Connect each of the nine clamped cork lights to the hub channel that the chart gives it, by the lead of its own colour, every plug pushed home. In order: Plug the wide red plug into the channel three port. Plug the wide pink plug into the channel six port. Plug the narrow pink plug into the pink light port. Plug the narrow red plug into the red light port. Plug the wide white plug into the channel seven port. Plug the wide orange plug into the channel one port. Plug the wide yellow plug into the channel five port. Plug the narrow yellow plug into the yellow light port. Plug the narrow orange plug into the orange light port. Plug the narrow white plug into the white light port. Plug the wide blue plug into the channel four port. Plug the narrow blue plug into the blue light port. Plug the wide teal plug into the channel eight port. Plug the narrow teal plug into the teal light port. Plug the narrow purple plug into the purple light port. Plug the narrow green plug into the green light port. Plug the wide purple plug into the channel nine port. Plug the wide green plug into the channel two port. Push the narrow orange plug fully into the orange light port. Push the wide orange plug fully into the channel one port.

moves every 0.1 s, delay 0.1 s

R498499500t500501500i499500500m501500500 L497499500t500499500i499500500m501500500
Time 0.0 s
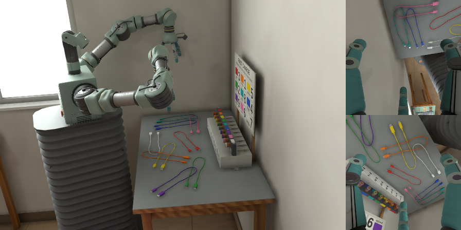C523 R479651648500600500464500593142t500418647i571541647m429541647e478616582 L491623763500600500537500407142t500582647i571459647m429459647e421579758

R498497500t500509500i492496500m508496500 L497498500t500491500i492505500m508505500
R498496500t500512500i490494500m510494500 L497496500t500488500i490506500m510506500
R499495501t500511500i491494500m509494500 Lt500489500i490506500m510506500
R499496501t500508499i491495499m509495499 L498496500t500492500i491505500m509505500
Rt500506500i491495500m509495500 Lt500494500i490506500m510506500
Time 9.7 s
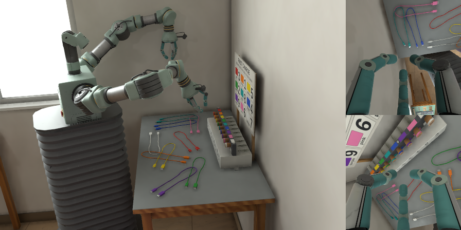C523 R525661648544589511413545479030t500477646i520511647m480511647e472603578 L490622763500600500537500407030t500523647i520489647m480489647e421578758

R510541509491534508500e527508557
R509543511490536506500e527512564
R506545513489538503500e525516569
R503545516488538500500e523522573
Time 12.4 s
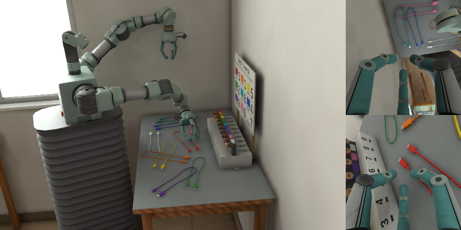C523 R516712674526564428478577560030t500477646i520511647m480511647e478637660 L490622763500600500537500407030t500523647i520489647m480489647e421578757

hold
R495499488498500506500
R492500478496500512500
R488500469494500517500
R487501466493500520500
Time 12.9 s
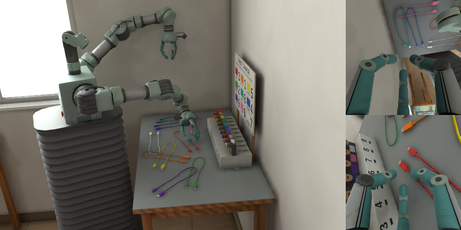C523 R514712670521564426473577558030t500477646i520511647m480511647e480637657 L490622763500600500537500407030t500523647i520489647m480489647e421578757

R486501465493500521500
R486502466493500520500
R489507475495500514500
R493512485497500508500
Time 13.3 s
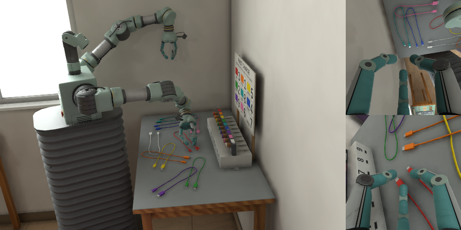C523 R510713660508562422456573553030t500477646i520511647m480511647e482638651 L490622763500600500537500407030t500523647i520489647m480489647e421578757

R497512494
R498509498
R495505498
R491502496
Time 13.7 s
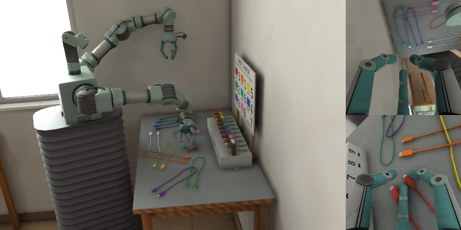C523 R509717657505560420453572551029t500477646i520511647m480511647e482641651 L490622763500600500537500407030t500523647i520489647m480489647e421578757

R486500494
R483500493
R480500492m500503500
R479500491m500504500
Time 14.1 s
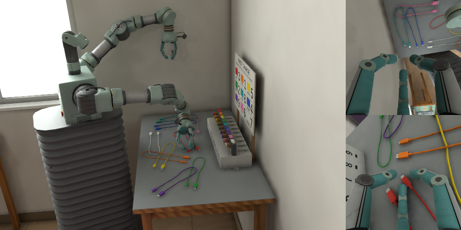C523 R505717656505561421453572551029t500477646i520511647m480509646e483639649 L490622763500600500537500407030t500523647i520489647m480489647e421578757

R478499491
R479499492m500505501
R481500493m500505501
R484499493m499505501
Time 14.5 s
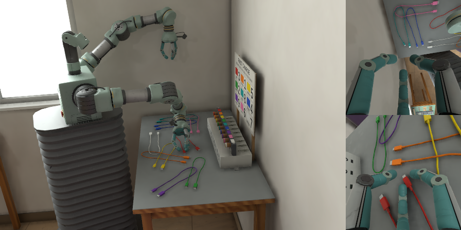C523 R499717654506561421453572552029t500477646i520511647m481510646e484636647 L490622763500600500537500407030t500523647i520489647m480489647e421578757

R490498495
R495495497m499506501
R500490499
R503485502
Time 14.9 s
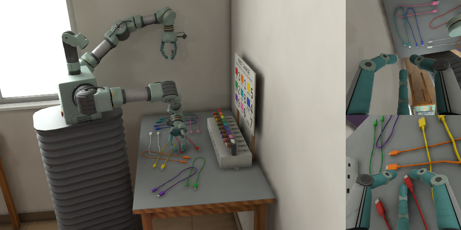C523 R496717653505561421453572552030t500477646i520511647m480512647e484635646 L490622763500600500537500407030t500523647i520489647m480489647e421578757

R509486508501500496500m500500501e499497502
R514490516503500493500m500497500e497500508
R518493522504500489500e496506513
R521495525504500488500m500497499e494506516
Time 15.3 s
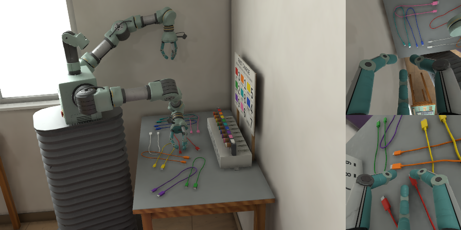C523 R499713656508562422456573553031t500477646i520511647m480513647e483633648 L490622763500600500537500407030t500523647i520489647m480489647e421578757

R522496526505500488500e494508518
R522497526505500488500
R522497525505500487500
R522497526505500487500
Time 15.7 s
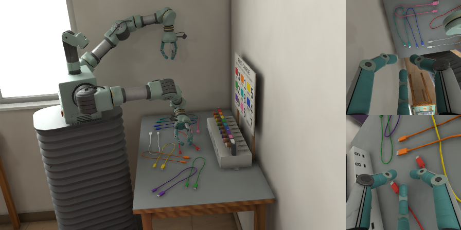C523 R507712664515564424466575556030t500477646i520511647m480511647e482635653 L490622763500600500537500407030t500523647i520489647m480489647e421578758

R522496525505500487500
R520496524505500488500
R514497517503499491500
R508498510
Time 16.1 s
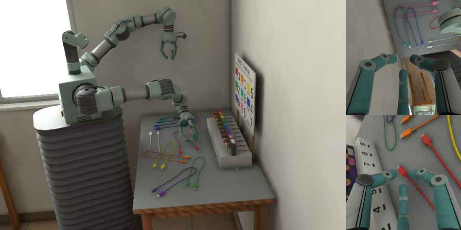C523 R514712672524565427476576560030t500477646i520511647m480511647e479637658 L490622763500600500537500407030t500523647i520489647m480489647e420578757

hold
R500498500501500499500
hold
hold
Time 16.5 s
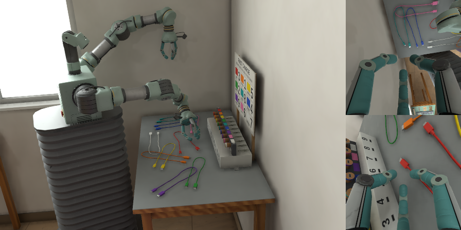C523 R516712674526564428478576561030t500477646i520511647m480511647e479637659 L490622763500600500537500407030t500523647i520489647m480489647e420578757

R501504483
R503511468500499500500e512512471
R506516462e513518465
R506519468
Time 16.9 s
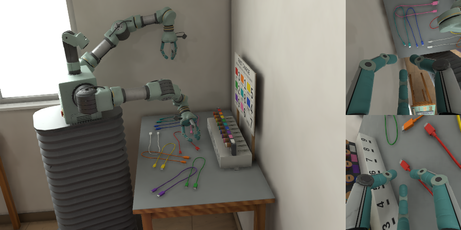C523 R516714669526565428478576561030t500477646i520511647m480511647e482638652 L490622764500600500537500407030t500523647i520489647m480489647e420578758

R505517480
R501516490t500504500i496498500m504498500
R499511496i495497500
Rt500505500m504498500
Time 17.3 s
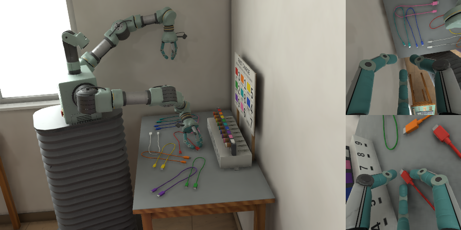C523 R518719662527565429478576561026t500479646i518509646m481509646e483643648 L490622763500600500537500407030t500523647i520489647m480489647e420578758

Rt500505500i495500500m504500500
Rt500504500i495500500m504501500
Rt500505500m504501501
Rt500505500i500503501m500504501
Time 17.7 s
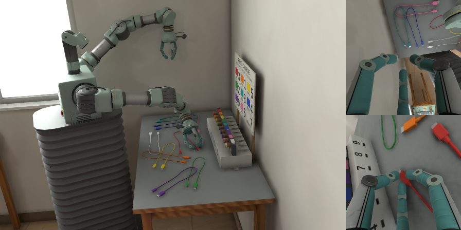C523 R518720662527565429478576561015t500484646i514505646m485505646e483644648 L490622763500600500537500407030t500523647i520489647m480489647e421578758

Rt500505500
Rt500505500i500504500
Rt500505500
Rt500505500
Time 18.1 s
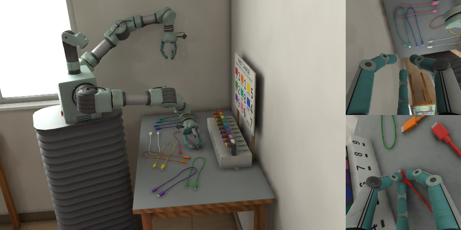C523 R518720662527565429478576561011t500491647i514505646m485505646e483644648 L490622763500600500537500407030t500523647i520489647m480489647e421578758

Rt500505500
Rt500502498i496501499m504501499
Rt500505496i490498496m510498496
Rt500509493i484494492m515494492
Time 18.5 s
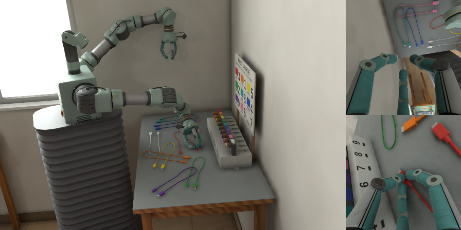C523 R518720662527565429478576561007t500495645i514505646m485505645e483644648 L490622763500600500537500407030t500523647i520489647m480489647e421578758

Ri483494492m516494492
R499499499t500506496i484495491m516495492
R499494499t500505497
R499487499
R499479499m516496492
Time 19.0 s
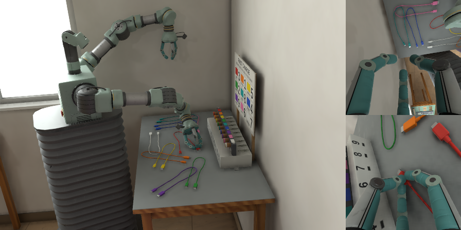C523 R518720662527565428478576561004t500498643i513504645m486504645e483643648 L490622763500600500537500407030t500523647i520489647m480489647e420578758

R499474499
R499478499t500504498
R498486499i484495491m517496492
hold
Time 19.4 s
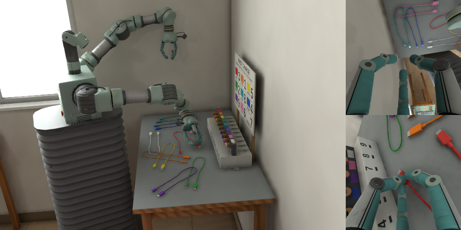C523 R518713662527565429478576561004t500497643i513504645m486504645e484637647 L490622763500600500537500407030t500523647i520489647m480489647e420578758

Ri483496491
Rm517496491
hold
R499497500500499500500
R499492505500494500500t500503499
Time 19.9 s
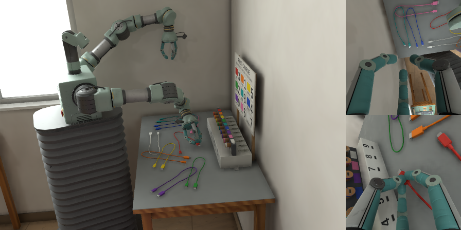C523 R518713662527565429478576561004t500497643i513504645m486504645e484637647 L490622763500600500537500407030t500523647i520489647m480489647e420578758

R498486510500486499500
R497484518500475499500m518496491
R496485525500466498500
R496489530500459498500
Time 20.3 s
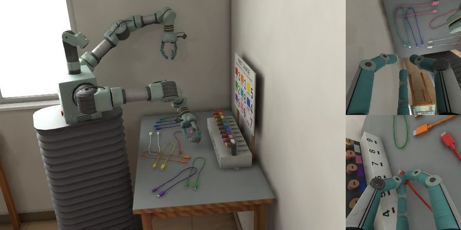C523 R518710666538564434468577556004t500497644i513504645m486504645e484634645 L490622763500600500537500407030t500523647i520489647m480489647e420578758

R498493532500456498500i482496490
R500498532499455498500
R501502533499455498500
R505505531499455498500m518497490
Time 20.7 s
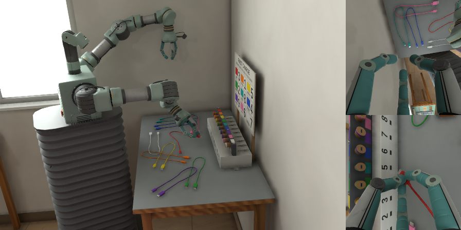C523 R519708676565563458448578536004t500497644i513504645m486504645e486635640 L490622763500600500537500407030t500523647i520489647m480489647e420578758

R508507529499457498500
R513508524499462498500t500502499
R515509519499468498500
R517509513500477498500
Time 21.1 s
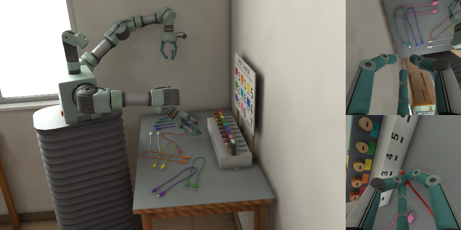C523 R522710686578562490439579509004t500498644i513504645m486504645e487641630 L490622763500600500537500407030t500523647i520489647m480489647e420578758

R516508508500485498500
R512505504m519497490
Ri481497490
R502500500500499500500
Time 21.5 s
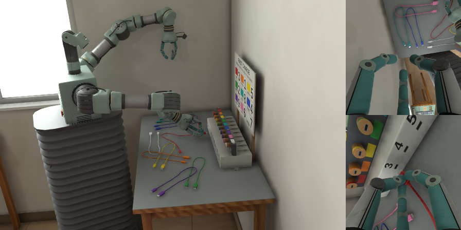C523 R528713690580560503440580498004t500498644i513504645m486505645e487642627 L490622763500600500537500407030t500523647i520489647m480489647e420578758

hold
hold
Rt500501499
hold
R503499500
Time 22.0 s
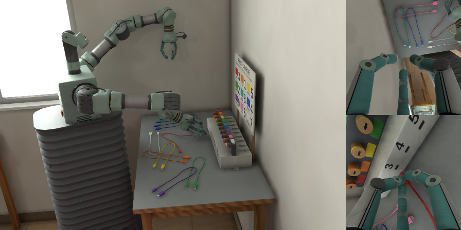C523 R528713690580560503440580498004t500497644i513504645m486504645e487642627 L490622763500600500537500407030t500523647i520489647m480489647e420578758

R507499500500500501500
R508499500
R507499500
R505498500i481496489
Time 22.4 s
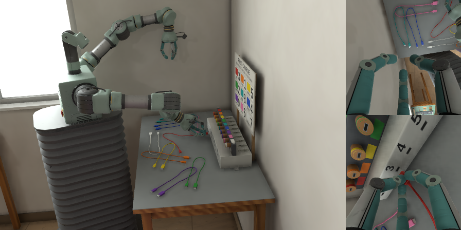C523 R530714690579561503439579498004t500497644i513504645m486504645e487642627 L490622763500600500537500407030t500523647i520489647m480489647e420578758

R505498500
R505498500
R505499500i480497489
Rt500501500
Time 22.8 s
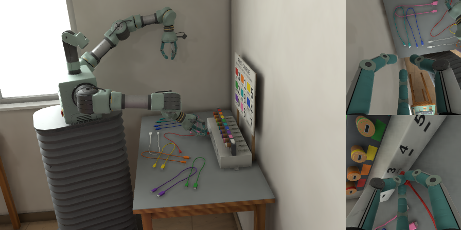C523 R532714690579561503439579498004t500497643i513504645m486505645e487642627 L490622763500600500537500407030t500523647i520489647m480489647e420578758

hold
hold
R504499499t500501500i479495488m521495488
R507499499t500502499i478495487m522494487
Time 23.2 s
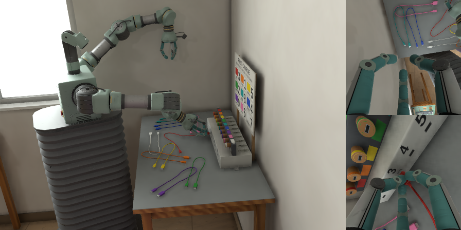C523 R532714690579561503439579498004t500498643i513505645m486505645e487642627 L490622763500600500537500407030t500523647i520489647m480489647e421578758

R510498499
R511498500i478494487
Rm522495488
hold
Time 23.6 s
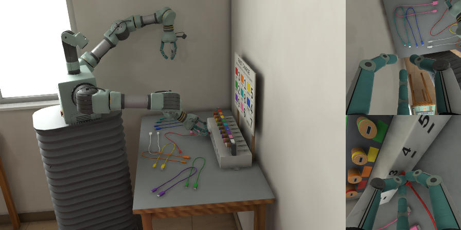C523 R534714690579562503438579498003t500499643i513505645m487505645e487642627 L490622763500600500537500407030t500523647i520489647m480489647e421578758

R504499499
R501499499
R499499499t500501500m522494487
R497499499
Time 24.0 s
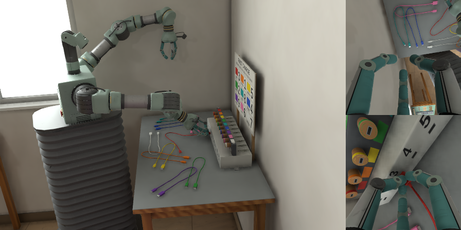C523 R534713690579562503439579498004t500499643i513505645m487505645e487642627 L490622763500600500537500407030t500523647i520489647m480489647e421578758

Ri477494486
Ri483494490m516494491
R499499499t500501499i494499497m506499497
Rt500499500i501501500m500501500
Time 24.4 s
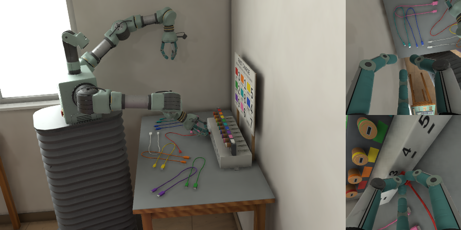C523 R533713690579561503439579498004t500498644i513504645m486505645e487642627 L490622763500600500537500407030t500523647i520489647m480489647e421578758

Rt500498500i502502500m499502500
Rt500496500i502502500m498502500
Rt500495500i503502500m497502500
Rt500484502i508506501m491507501
Rt500485502i506506501m492507501
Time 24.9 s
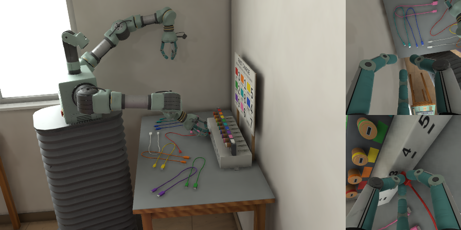C523 R534714690579561503439579498012t500493644i516507645m483507645e487642627 L490622763500600500537500407030t500523647i520489647m480489647e420578758

Rt500487502i503504501m496505501
Ri499501501m501501501
Rt500495502m503499501
Rt500495502
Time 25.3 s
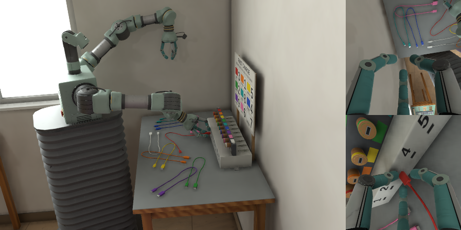C523 R533714690579561503439579498029t500481645i521511646m478513646e487642627 L490622763500600500537500407030t500523647i520489647m480489647e420578758

Rt500494502
hold
Rt500493503
Rt500493503
Rt500492503
R499496500t500496501i498499499m502499499
R492487500t500496502i499500500m501500500
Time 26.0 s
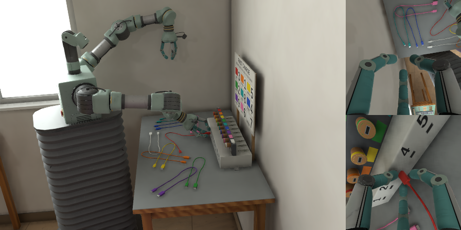C523 R533714690579561503439579498028t500480646i520511647m480511647e487642627 L490622763500600500537500407030t500523647i520489647m480489647e421578758

R483477500500501502500t500496502
R467469502500503511500t500496502
R455467505500507522500t500501500
R453470508501513531500t500502499
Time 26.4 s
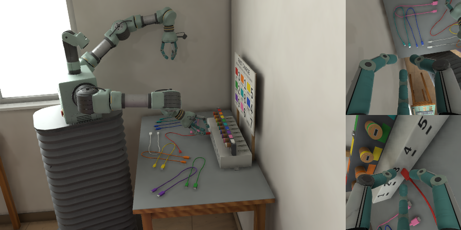C523 R527708690576565502435576499030t500475648i519511647m481511647e488636626 L490622763500600500537500407030t500523647i520489647m480489647e420578758

R457475512502519537500
R464479516505526540500
R470482520508532539500
R475486523511538535500
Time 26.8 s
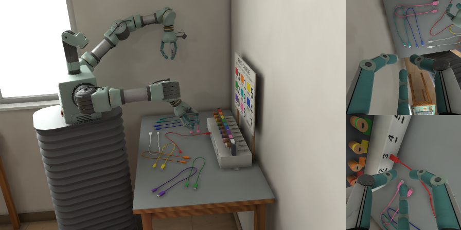C523 R514701693545589492413546518028t500478647i519511647m481511647e487626632 L490622763500600500537500407030t500523647i520489647m480489647e421578758

R481490525512544528500
R488495527511548520500
R495499528509552513500
R505505528507553508500
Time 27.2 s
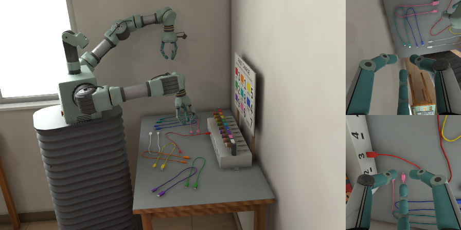C523 R508699701513599491423516562028t500478647i519511647m481511647e485624641 L490622763500600500537500407030t500523647i520489647m480489647e420578758

R514511527506554505500
R527519524508554504500
R537525521510551503500
R540526514510540502500
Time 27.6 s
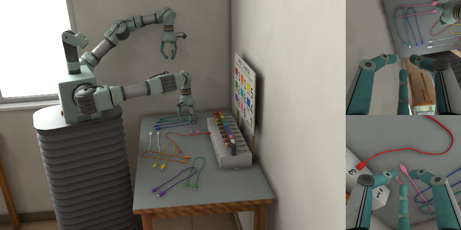C523 R513703710501600494470506595028t500478647i519511647m481511647e482630652 L490622763500600500537500407030t500523647i520489647m480489647e420578758

R537523508509526501500
R528517502506514500500
R519512499504507499500
R510507498
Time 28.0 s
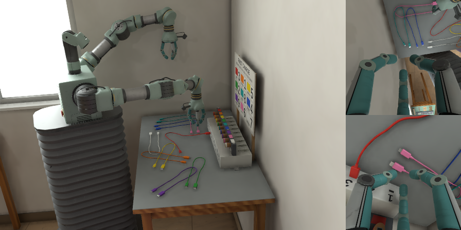C523 R524710713499600503499497600028t500478647i519511647m481511647e478638660 L490622763500600500537500407030t500523647i520489647m480489647e420577758

hold
hold
hold
hold
